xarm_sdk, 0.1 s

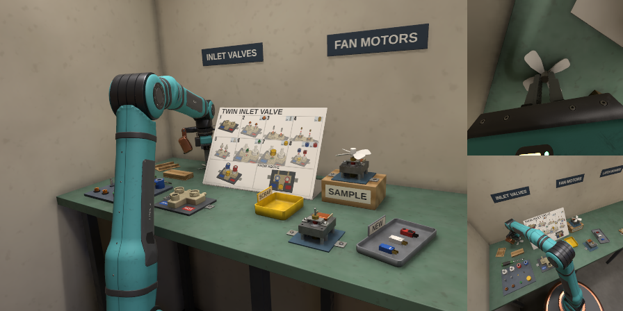R 698 353 26, 0 -1 -100, -67 -75 0, 14. Camera -300 -704 411, 72 65 -24, 66 -75 -7
arm.set_servo_cartesian([697.8, 353.2, 26.1, 180.0, -0.4, -41.8])
arm.set_gripper_position(110)

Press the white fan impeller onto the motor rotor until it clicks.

arm.set_servo_cartesian([698.1, 353.1, 26.3, 179.9, -0.4, -41.8])
arm.set_gripper_position(0)
